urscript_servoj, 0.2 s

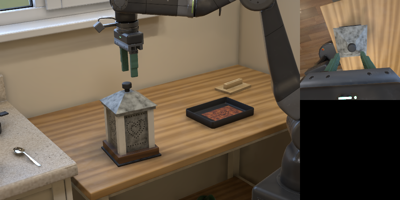R joints -38 29 56 0 95 -32, 523 273 1101, 0 0 -100, 94 -35 0, 60. Torso joints 367. Base. Camera -495 1209 1533, 66 -66 -36, -72 -70 -4
servoj([-0.6547, 0.5143, 0.9735, -0.0016, 1.6524, -0.5611])
rq_move(117)
set_torso([0.367])
set_base([0.000, 0.000, 0.0000])

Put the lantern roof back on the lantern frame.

servoj([-0.6666, 0.4329, 0.9982, -0.0017, 1.7108, -0.5493])
rq_move(24)
set_base([0.000, 0.000, 0.0001])
